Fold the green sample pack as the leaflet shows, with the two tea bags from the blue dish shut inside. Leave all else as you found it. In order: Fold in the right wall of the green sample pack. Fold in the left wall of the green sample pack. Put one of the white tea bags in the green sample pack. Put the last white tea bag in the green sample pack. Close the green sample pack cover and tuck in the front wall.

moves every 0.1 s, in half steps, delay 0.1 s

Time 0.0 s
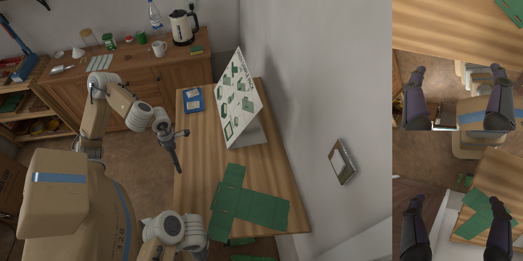C552 R476698277500600500474500597126t500426646i500574647e451619227 L449696366500600500527500404126t500575646i500426647e402618396

R498498499 L498498499
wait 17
R494498501t500501500i500499500 L498498496500496500500t500499500i500501500
R488506506501492498500t500512500i500488500 L504508481496480499500t500488500i500512500
R482516514504482498500 L514518461488462499500
R474524521506476499500t500511499i500489499 L522528444483444500500t500489500i500511500
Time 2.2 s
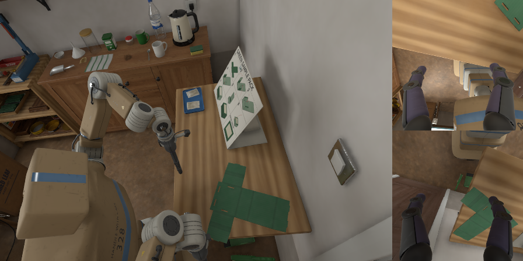C552 R475698278500600500472500596125t500429647i500571647e451620227 L450697364500600499533499405126t500571646i500429647e403619396

R469528524508472499500t500507499i500490499 L529534432479428504500t500493499i500510499
R466526529510468500500t500506500i500489500 L532534421473416510500t500494500i500511500
R464520531510468500500t500505500i500488500 L531526418470412513500t500495500i500511500
R463510530513468500500t500506500i500488499 L530514420468410519500t500494500i500512500
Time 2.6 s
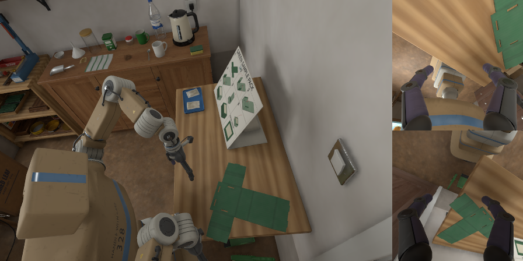C552 R469704283501600506453495588097t500442646i500555646e454622226 L456704350501599484574489434098t500558646i500444647e413628397

R465506526513472502500t500507500i500488495 L528508426469416522500t500493500i500512496
R469528522512476501500t500508500i500488489 L524532435473426522500t500492500i500512492
R477550518509482502500t500508500i500494493 L517558450480442520500t500492500i500514485
R486538509506490502500t500508497i500496493e516520505 L509546472488468513500t500492497i500511487
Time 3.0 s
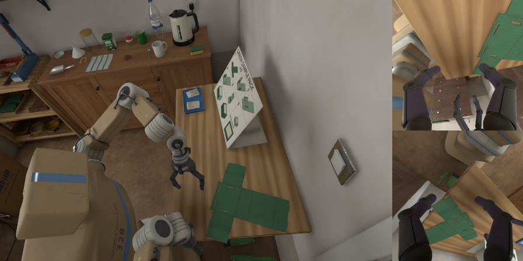C552 R462709289498599514435489575074t500450646i500540642e457625226 L462709333502593464599495491075t500551646i500459643e421640397

R493512502t500508494i500497496 L502516491495488504500t500492494i500510491
Rt500508490 L496498499t500492491i500503497
Rt500505493i500499498 Lt500489488i500504499
Rt500504495 Lt500489489
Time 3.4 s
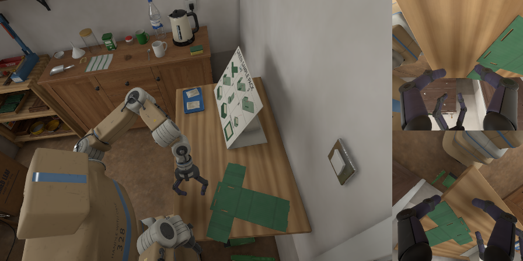C552 R460714291497599516432486572058t500460640i500534635e458627226 L464715330502592460600500506052t500540641i500472631e424646398

Rt500502497 Lt500491493i500502500
Rt500502499i500498499 Lt500496499
Rt500503502i500492498 L497496500t500501504i500509497
Rt500500499i500501500 Lt500506503i500501500
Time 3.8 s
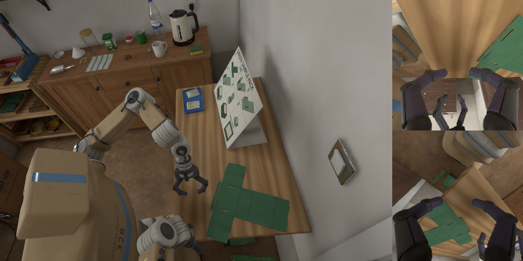C552 R461714291497599516432486572053t500464635i500534634e459627226 L464715330502592460600500506038t500528630i500474630e424646398

Rt500500498i500502501 Lt500497498
Ri500504501 Lt500487493i500508497
Lt500500498i500501500
Lt500500499i500497501 B502503496
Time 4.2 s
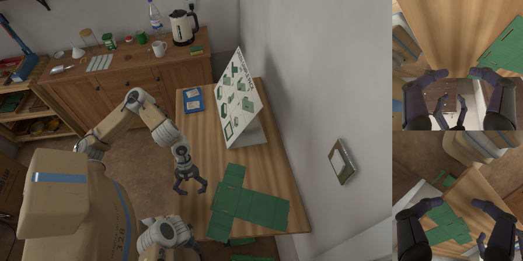C552 R461714291497599516432486572052t500465634i500534634e459627226 L464715330502592460600500506033t500526631i500477630e424646398

B506510485
Lt500499500 B512520469
B519530454
B524537443
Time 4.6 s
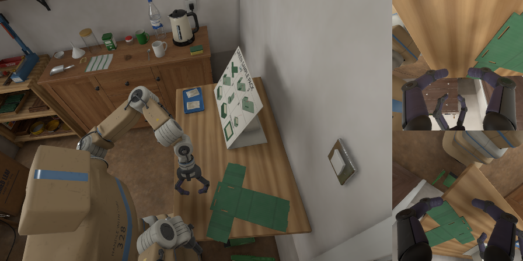C552 R461714291498599517436486575053t500465633i500534634e457627227 L467715330501592460600500501035t500527630i500475630e430646401

B529543434
B530544431
R498496499 B530544431
B528541436
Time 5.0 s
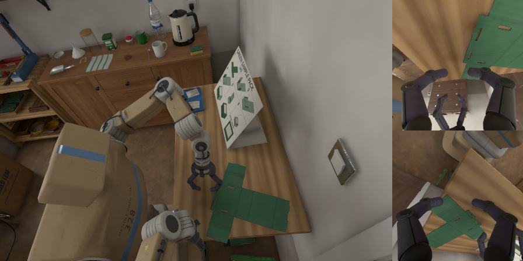C552 R467714295501599516451486586053t500465633i500534634e450627232 L479715333493591460598500483035t500526630i500475630e456646408

B524536444
B517527459
B510517474
hold
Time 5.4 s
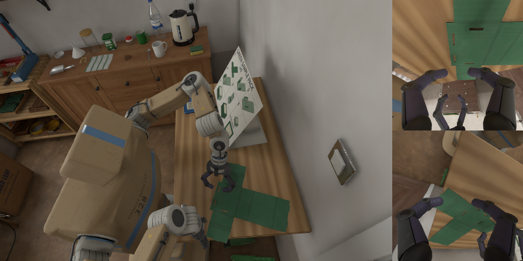C552 R472714298503599516466486593053t500465633i500534634e444627238 L490715332486591462594500467035t500526630i500475630e480645410

hold
hold
hold
R502500501 L502500501
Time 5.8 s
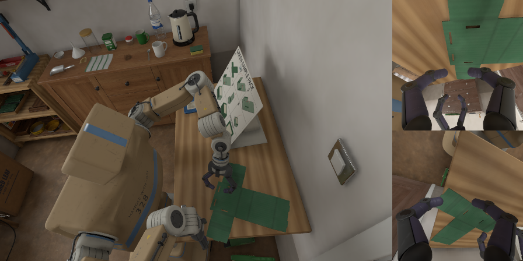C552 R472713297504599516467486593053t500465633i500534634e444627239 L491715331486592462594500465035t500526630i500475630e482645410

R507508498 L507508498
R515518494 L515518494
R519524492 L519524492
R518526493 L518524493
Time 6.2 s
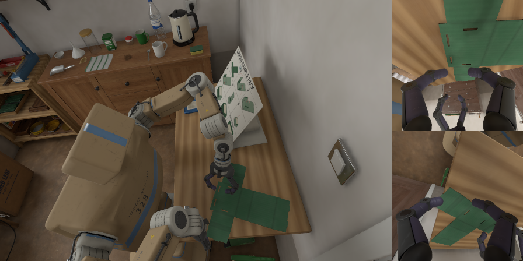C552 R474716296504599516467486594053t500465633i500534634e445629239 L493717331486592462594500465035t500526630i500475630e483647409

R515526494 L515526494
R511528496 L512528494
R511528496 L511530496
R508528496 L510528497
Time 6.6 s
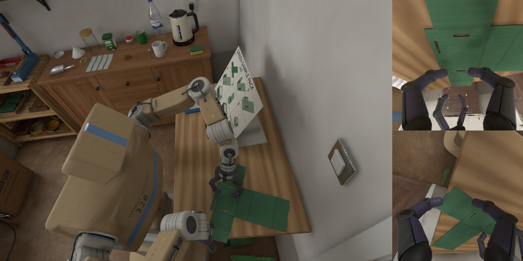C552 R478722295504599516467486593053t500465633i500534634e448633239 L497723329485592462594500465035t500526630i500475630e484650406

R504518498 L504516498
hold
L496498502
hold
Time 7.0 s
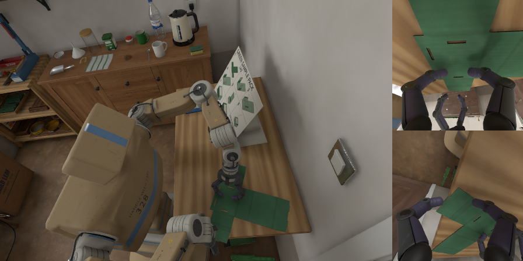C552 R479726294504599516467486593053t500465633i500534634e450635239 L498728329486592462594500465035t500526630i500475630e485653405

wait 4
L497496500
R496496502
hold
hold
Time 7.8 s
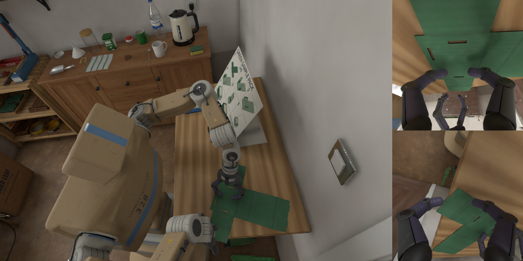C552 R479726294504599516467486593053t500465633i500534634e450635239 L498727329486592462594500465035t500526630i500475630e485653405

hold
R499510502502500501500 L500510503
R500520503 L501520506
R502520507503500500500 L501522506
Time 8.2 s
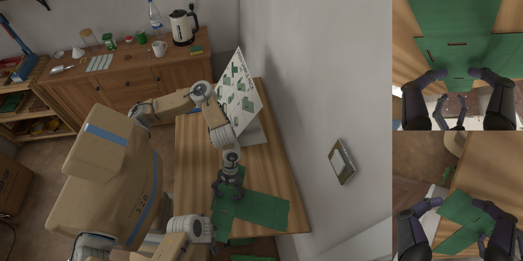C552 R479728295503599517468485593053t500465633i500534634e451636239 L498729329486592462594500465035t500526630i500475630e485653405

R501514508503500500500 L498518503
R500506510 L497512500
R502500511502500501500
R504498511 Li500500502
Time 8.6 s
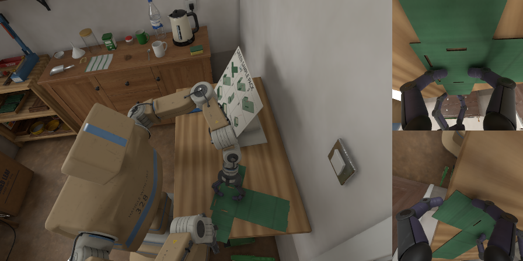C552 R480731296503598518468484593053t500465633i500534634e453639240 L499731329486591462594500465036t500526629i500474629e486655405

R504496511 Lt500501502
R504486511498500499500 Li500500503
R504476511495498496500t500503499 L496510502t500500502i500499502
R503466512t500505499e491474518 Lt500498501i500503501
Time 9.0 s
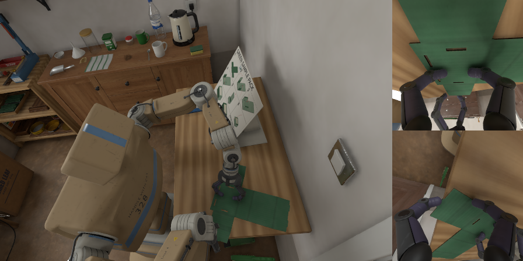C552 R480729297503598517468485594056t500462634i500534634e453638241 L499731329486592462594500465036t500526629i500474629e486655405

R502460514 Lt500496500i500506500
R504454518t500506499 L496510502t500495499i500508498
R506454522 Li500507499
R502468517t500506499 Li500503500
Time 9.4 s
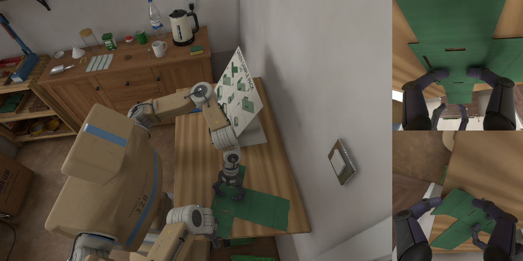C552 R481721299504599516468486594054t500464633i500534634e451633244 L499731329486592462594499465027t500523627i500479627e486655405

R500486510 Lt500500502i500499502
Lt500501502i500498502
Lt500502503i500497503
R500494507t500503500 Lt500503503i500496503
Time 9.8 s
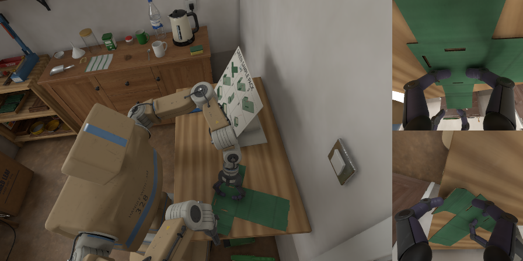C552 R482719301504599516467486594052t500466633i500534634e450631245 L499732329486592462594499465025t500522627i500481627e486655405

R507480520500498500500 Li500495503
R515464536501496498500
R516462545509494494500t500502500
R515466546517490490500 Li500495503
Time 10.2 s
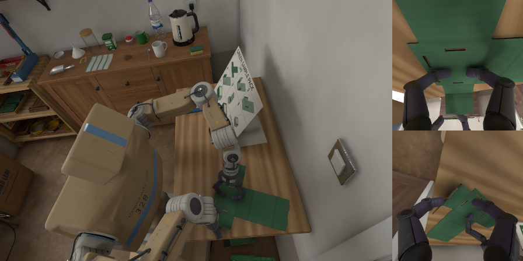C552 R484714306504598517466486593050t500468633i500534634e450630249 L499731329486592462594499465026t500523627i500481627e486655405

R514472545521488488500t500499500 Li500495503
R514478545521488488500
R512484547520488490500
R512490544517488490500t500499501e507510500
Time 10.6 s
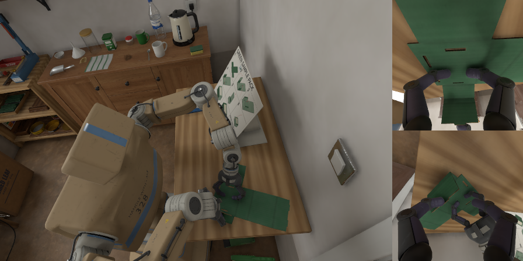C552 R488709316510594531457476587051t500467633i500534634e450631247 L499731329486592462594499465026t500523627i500480628e486655405

R508494529512492494500t500499501
R502496511t500498501 Lt500503503i500495503
hold
hold
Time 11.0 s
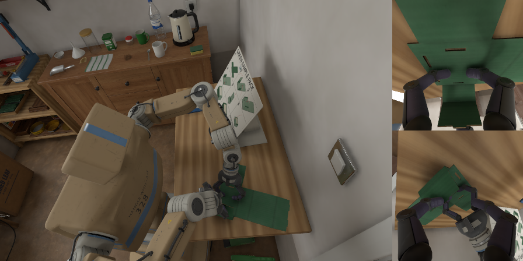C552 R489708321511592538452471583052t500466633i500534634e451632247 L499731329486592462594499465026t500523627i500480628e486655405

hold
Rt500499500
R497500500
Rt500499500
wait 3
Re511516498
Re516526495
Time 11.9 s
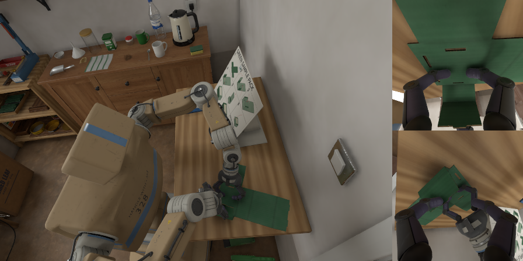C552 R489708321511592538452471583053t500465633i500534634e451632247 L499731329486592462594499465026t500523627i500480628e486655405

R494508485493502502500
R486518462481504506500
R480532443473504510500t500501500
R484546435472500514500
